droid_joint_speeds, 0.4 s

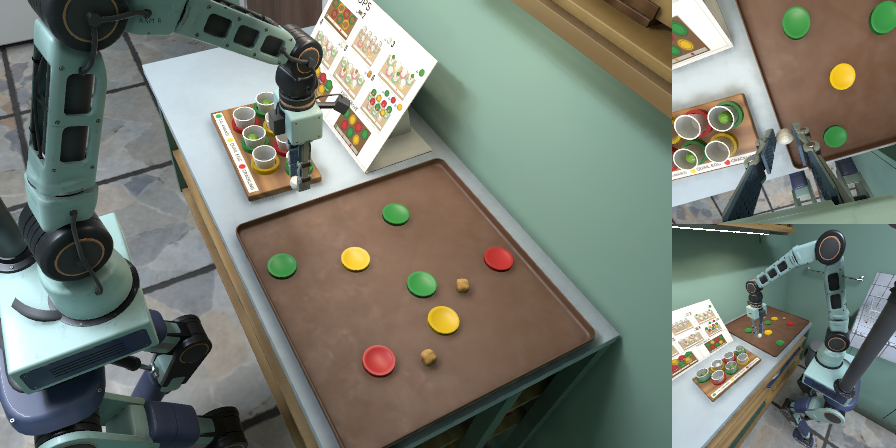R joints -12 15 -1 111 0 54 14, 453 82 127, 1 -1 -100, -4 -100 1, 30. Torso joints 289. Base. Camera 135 -652 918, 31 57 -76, 89 -45 4

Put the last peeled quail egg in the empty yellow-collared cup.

[-0.38, 0.14, 0.15, -0.21, -0.05, 0.07, 0.58, 0.81, 0.000, 0.000, 0.000, 0.000]
